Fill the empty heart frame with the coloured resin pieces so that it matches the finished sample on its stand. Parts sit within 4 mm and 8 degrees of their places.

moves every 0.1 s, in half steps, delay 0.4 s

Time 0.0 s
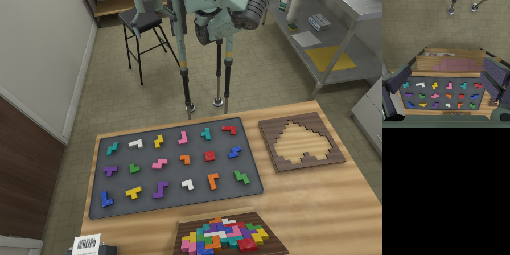C556 R459602421500600500599500515120e538585415

hold
B503498500
B512493500
B524486500
B536480500
B545475500
B551471500
B555468500
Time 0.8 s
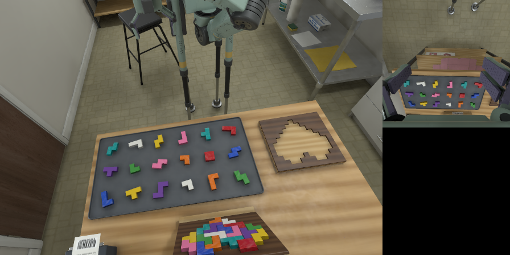C556 R458602418500600500599500515120e537585413

B553469500
B552470500
B546473500
B538478500
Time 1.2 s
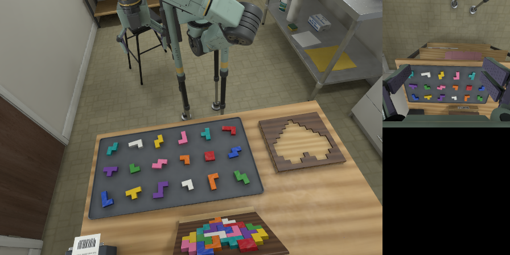C556 R450602397500600500599500515120e530585394

B527484500
B516491500
hold
hold
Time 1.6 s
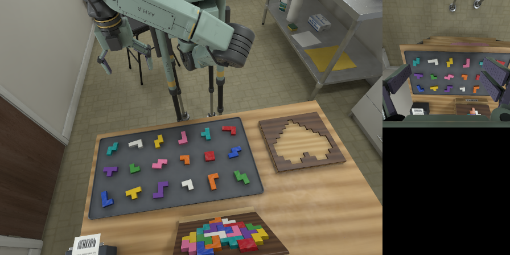C556 R441602374500600500599500515120e521585371

hold
hold
hold
hold
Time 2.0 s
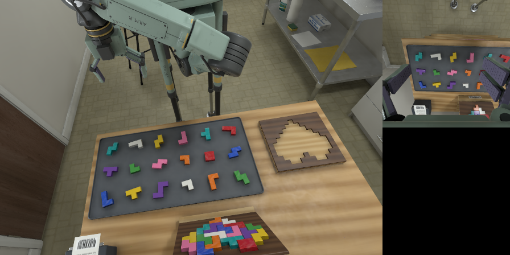C556 R439602368500600500599500515120e517585362

hold
R502516496500498500460
R506536490500498500460
R519562475500494500460
R527586461500490500460
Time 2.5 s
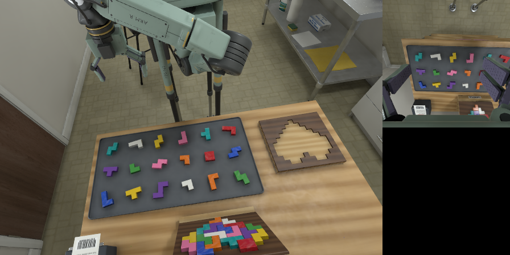C556 R439602368500600500599500515120e518585362

R536606451500486500460
R538620445500484500460
R538624447500486500460e560572496
R533624455500488500463e552568500
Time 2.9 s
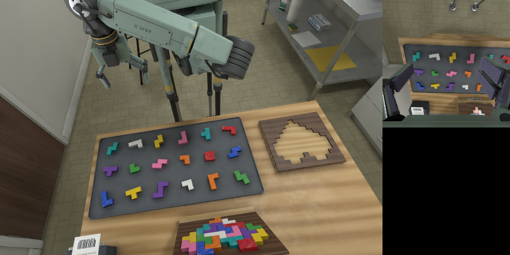C556 R440609366500600500598500517110e521589361

R523610471500492500500e538558499
R511594484e528530507
R504570494498498500500e520500515
R502546498e510494510
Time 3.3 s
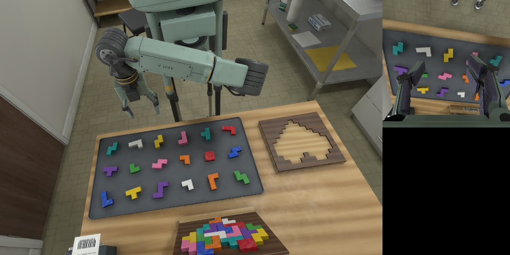C556 R448634355500600500596500527074e533604358

R500522500e506498504
hold
hold
hold
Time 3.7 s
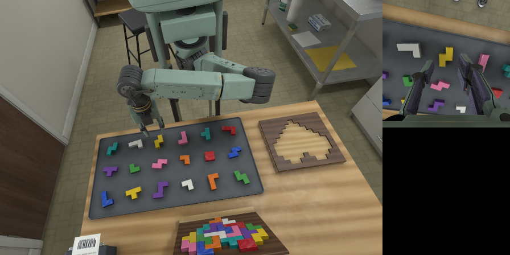C556 R451655351500600500595500531047e539611359

hold
R500514496
R500528494500502500500
R500534494500504500500
R500532494
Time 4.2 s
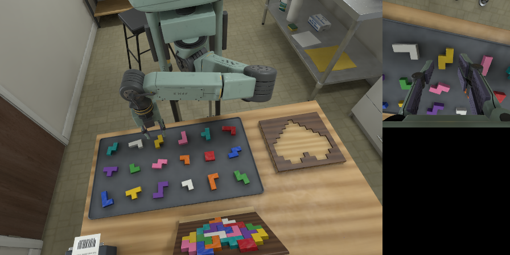C556 R451657351500600500595500531047e540611360

R500532496
R500530500500500500480
R500520500
hold
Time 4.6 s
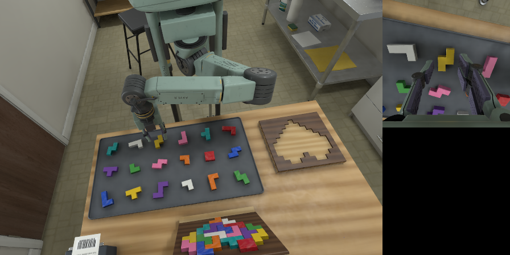C556 R451662350500600500595500530046e540613359

hold
hold
hold
hold
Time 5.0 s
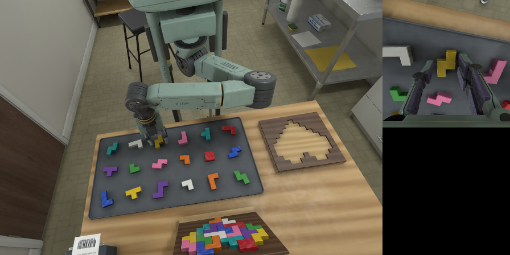C556 R451668349500600500595500530042e541616358

hold
R500498500
R500488500
R502474500
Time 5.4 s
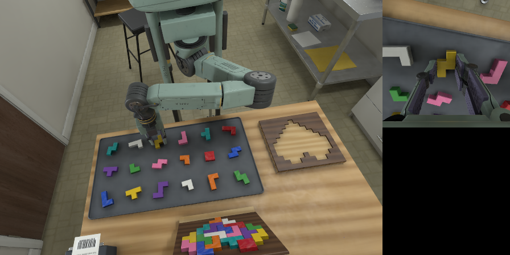C556 R451668349500600500595500530035e541616359

R510464500500496500500
R526462499500486500500
R562462494500466500500
R596464491502446500500
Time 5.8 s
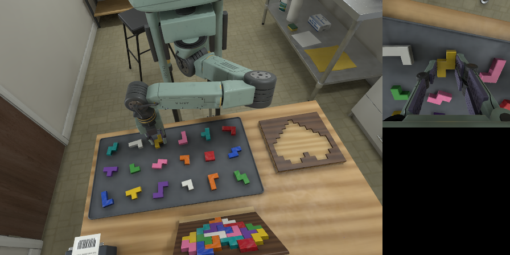C556 R451666349500600500595500530035e541616359

R628470490502430500500
R642480491500422500500
R648492491500420498500
R648498491502418498500
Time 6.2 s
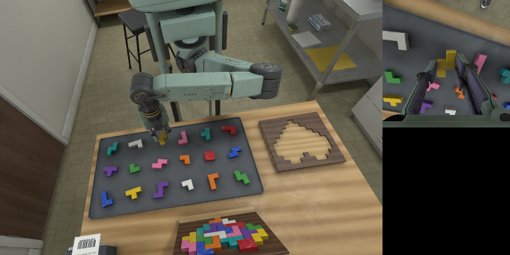C556 R460658348500600500589500546035e545612364

R644500489502418498500
R646500489500418498500
R646500489500420498500e525496603
R648502489500418498500e515492593
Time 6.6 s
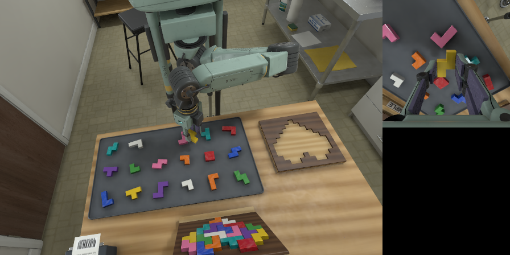C556 R490655346499600500551501586035e565612388

R647502487500420498500
R647500487500420498500
R651500487500418498500
R650500489500418496500
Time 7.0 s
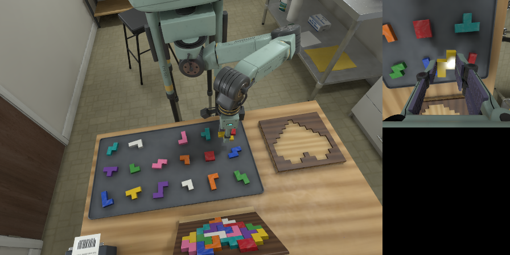C556 R521654344499600500493500600035e574614412

R650502489500418496500
R647502487500418498500
R649504487500418498500
R649508487500418496500
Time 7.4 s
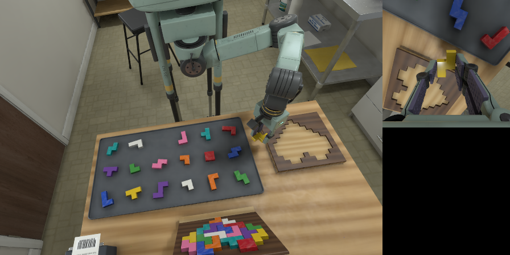C556 R552654341499600500438499579035e575613426

R634514488500426496500
R616516490500436496500
R580520491500456496500
R542518491498476496500
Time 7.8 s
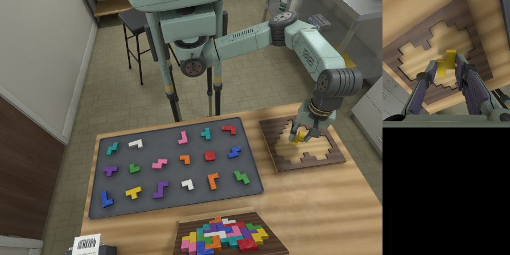C556 R583655339498600501405498531035e575611427

R516514495
R504510498500498500500
hold
hold
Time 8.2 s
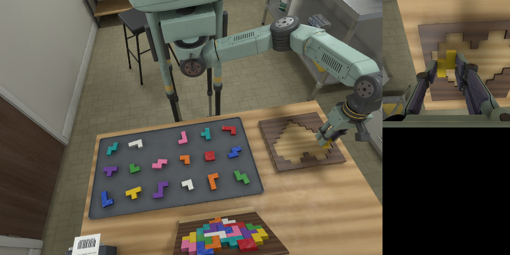C556 R604658337499600500400499491035e575612421

hold
R500500498
R504502496
R508504496
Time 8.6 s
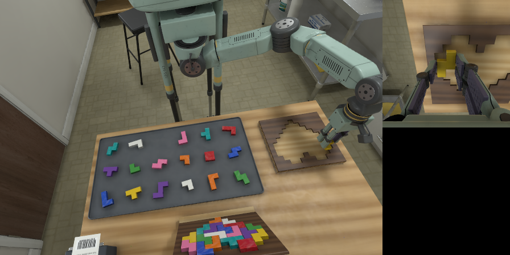C556 R605660337500600500401500488035e575614421

R508504494500498498500
R508506496
R504508498
R502512500
R500512500
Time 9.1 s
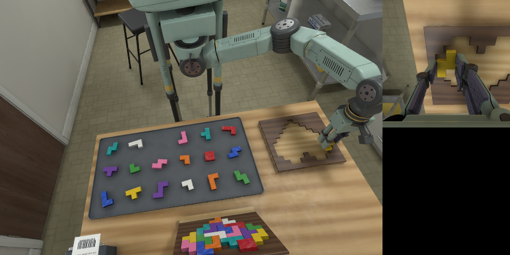C556 R606660336499600500401499488035e575614420

R500512500
R500512500
R500512500
R500512500
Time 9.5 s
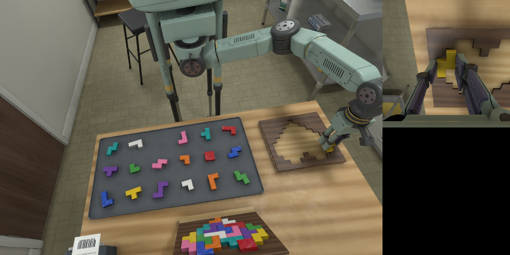C556 R607662336500600500401500487035e575615419

R500510500
R500506500
hold
hold
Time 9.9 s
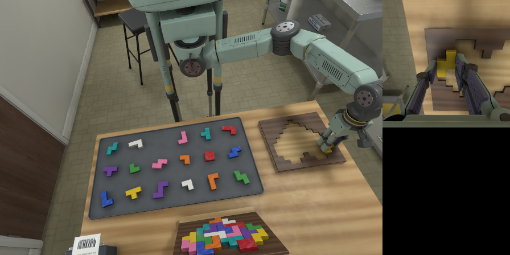C556 R607665336500600500401500487035e575616420

R500502500500500502510
R500502500500500500505
R500502500500500500500
hold
R500496500
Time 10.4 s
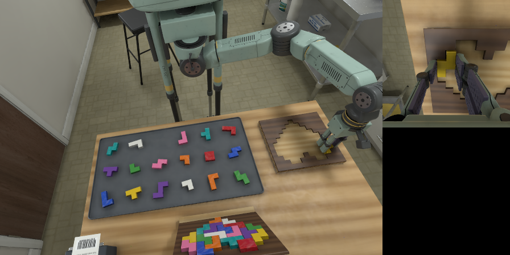C556 R607666336500600500401500487035e576616420

R500488500
R496480500
R488474500
R472470499500500500506
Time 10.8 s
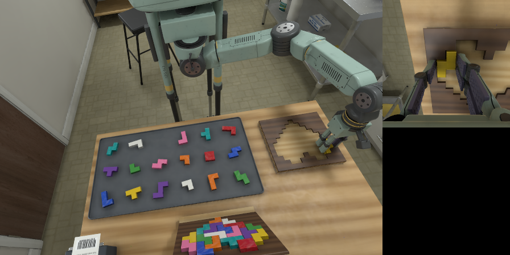C556 R607666336500600500401500487040e576617420

R436470496500502500500
R400472493500504500500
R374480492500504500500
R364486492500504500500
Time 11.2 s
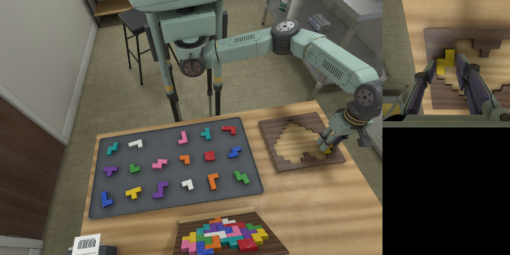C556 R606663336500600500401500487040e575615420

R356492491500504502500
R350496491502504502500
R354500491502504502500
R352502491500504502500
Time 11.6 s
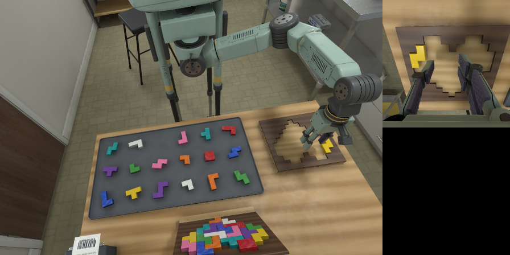C556 R587657335501600500401501489046e574610423

R354502491500504502500e493498456
R354500491500504504500e496514438
R352504489500504504500e488506428
R354508491500504502500e478490425
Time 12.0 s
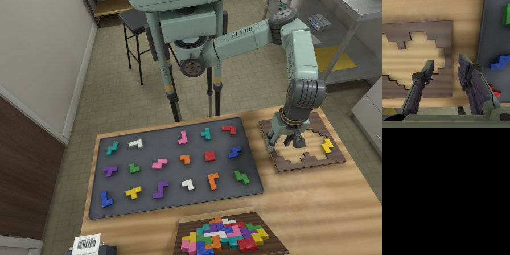C556 R557656333501600500400501492046e572605421

R368514494500504502500e479508419
R386520494500504502500e483524419
R424522494e486522442
R460520497
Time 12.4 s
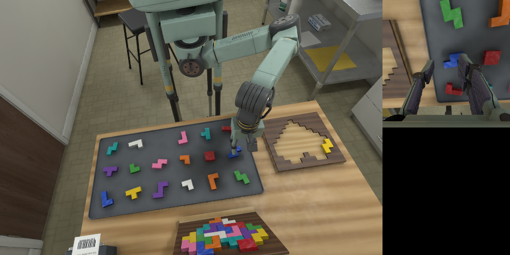C556 R526656331501600500400500495046e570605410

R486516500
R496510500
R500506498
hold
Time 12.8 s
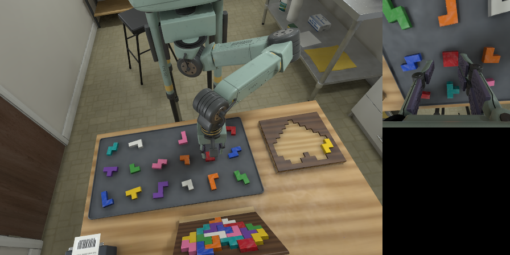C556 R503660330501600500400501497046e566607395

hold
R502502500
R502512498500492500500
R504522498500486500500
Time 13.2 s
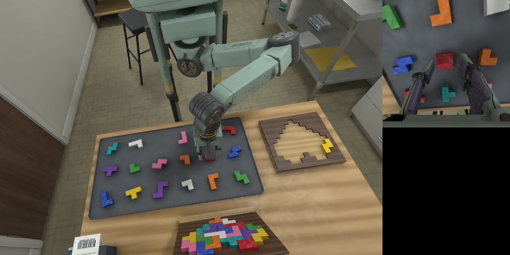C556 R501663330500600500400500497046e566608393

R504526498500490500500
R502524498500496500480
R500514500
hold
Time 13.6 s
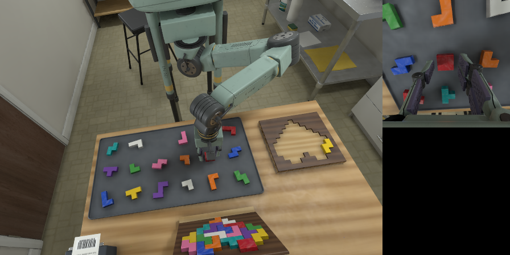C556 R501664330500600500400500494046e566608393

R500500500
hold
hold
hold
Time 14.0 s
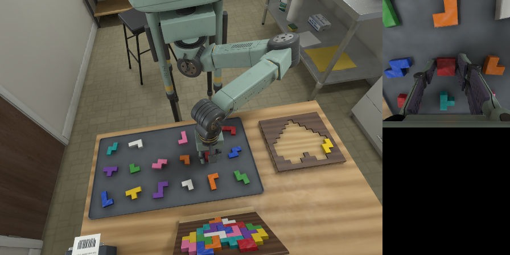C556 R502668330500600500400500490039e566610393

hold
R500498500
R500488500
R502476500
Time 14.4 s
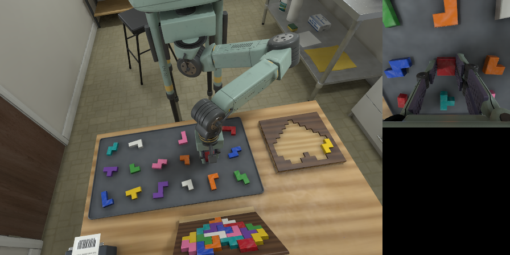C556 R502668330500600500400500491035e566610393

R510468500500504500500
R526464499500512500500
R564464500500530500500
R602466499500546500500
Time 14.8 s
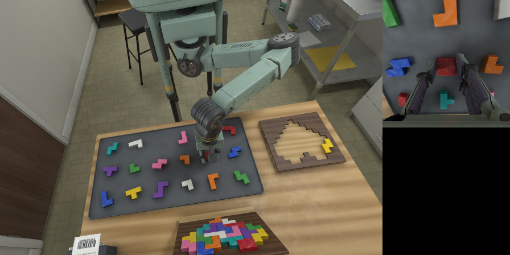C556 R502667330500600500400500491035e566609393

R632474500502560500500
R646482499502568498500e526524561
R652492499500570498500e518510561
R656498499500572498500e512500556
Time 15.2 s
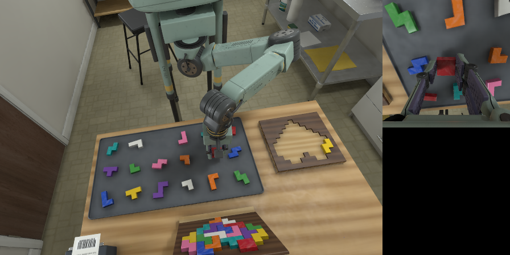C556 R511659330500600500400500506035e568609397

R652502499500570498500e507498542
R652502499498570498500e507508528
R656504499498572498500e503502520
R654508499500570498500e500500506
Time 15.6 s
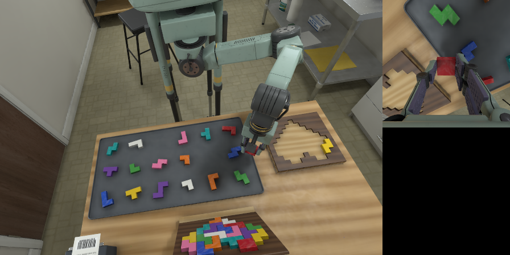C556 R542656329499600500415499552035e573614410

R640512499500564496500e500508494
R618516498498556498500
R584520499498540498500
R546518499500522496500
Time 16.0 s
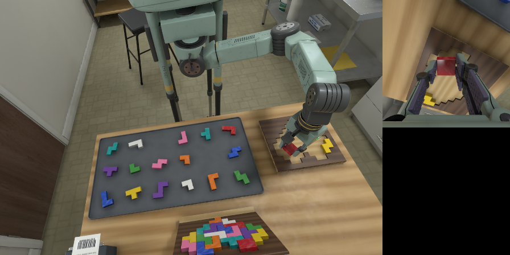C556 R574656329499600500452499588035e575615417

R516514499500510496500
R504510498
hold
hold
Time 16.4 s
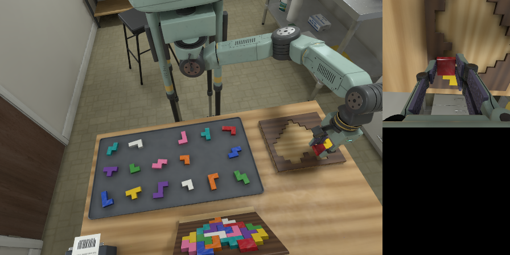C556 R596660329499600500484500599035e575618415

hold
R500502498
R504504496
R506508496
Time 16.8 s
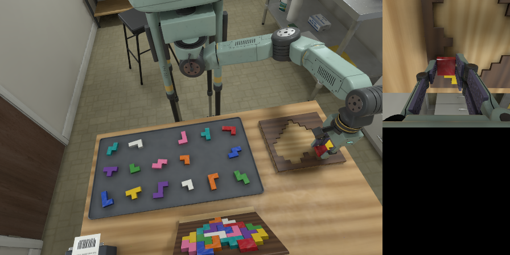C556 R597661329500600500487500599035e575619415

R504510498
R502510500
R502510500
R500512500
R500512500
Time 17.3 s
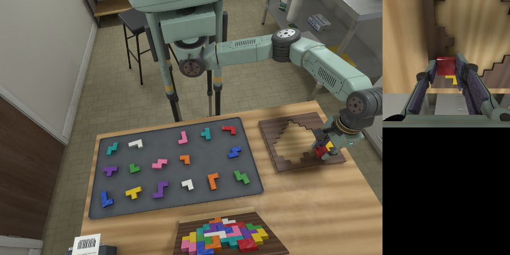C556 R598663328500600500487500599035e575619414

R500512500
R500510500
R500506500
hold
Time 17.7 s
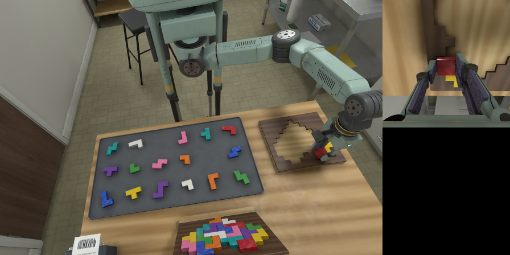C556 R598665328500600500487500599035e576620414

hold
R500504500500500500510
R500504500500500500505
hold
hold
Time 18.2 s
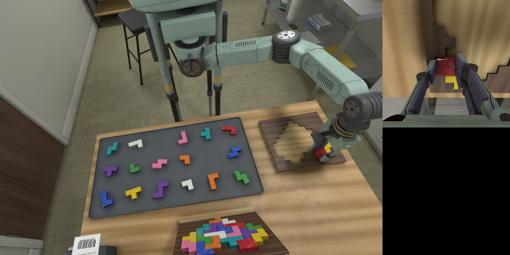C556 R598666328500600500487500599035e576621414

R500498500
R500490500
R498480500
R490472502500504500500
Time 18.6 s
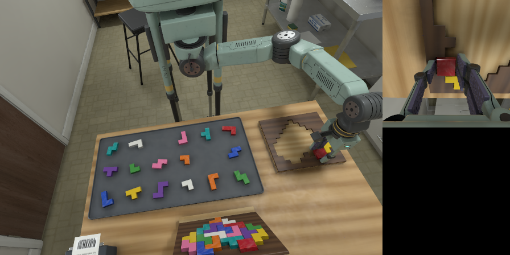C556 R598667328500600500487500599040e576621415

R474470507500512500506
R439470516500528500500
R405472525500544500500
R381478532500556500500e497468546
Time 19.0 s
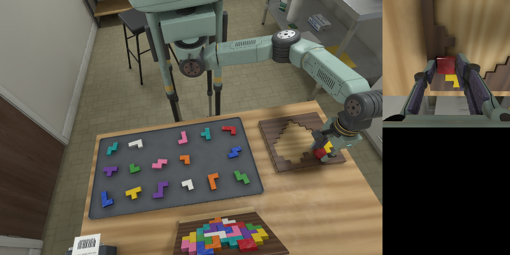C556 R598664328500600500487500599040e576620414

R367486536500562502500e493462544
R365494538502564502500e497484530
R359498537502566502500e501502518
R361500536502564502500e502506504
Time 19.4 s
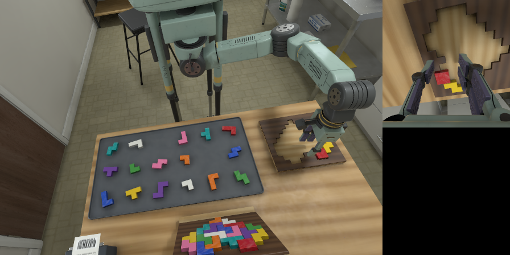C556 R583658332501600500511500599046e576617419

R359500535502566502500e500502492
R363500536502564502500
R361500536502564504500
R361504536502564504500
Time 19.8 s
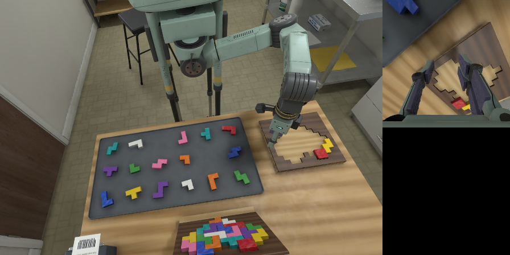C556 R554657340501600500554500584046e575613426

R365510536500564502500
R373514534500560502500
R393518529502550502500e488498434
R427520518502534502500
